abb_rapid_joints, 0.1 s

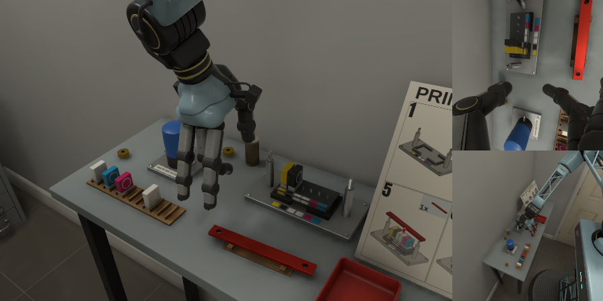R joints 77 73 43 127 44 -45 79, 505 -317 131, 29 -20 -94, -95 10 -31, 56, tips 0 -41 176, 30 124 157, 0 38 178, -30 124 157. Torso joints 804. Camera -22 -605 536, 71 42 -56, 47 -88 -6
MoveAbsJ [76.9,73.2,42.6,127.1,43.6,-44.5,79.2], vmax, fine, tool0;
g_MoveTo 55.6;
Set_thumb [0.0,-40.6,175.7];
Set_index [30.3,124.1,157.1];
Set_middle [0.0,38.3,178.1];
Set_ring [-30.3,124.4,157.0];
Set_torso [804.4];

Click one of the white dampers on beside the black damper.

MoveAbsJ [76.6,74.7,42.3,132.5,38.5,-48.9,85.1], vmax, fine, tool0;
Set_thumb [0.0,-40.1,175.8];
Set_index [30.3,123.9,157.3];
Set_middle [0.0,38.0,178.1];
Set_ring [-30.3,124.7,156.7];
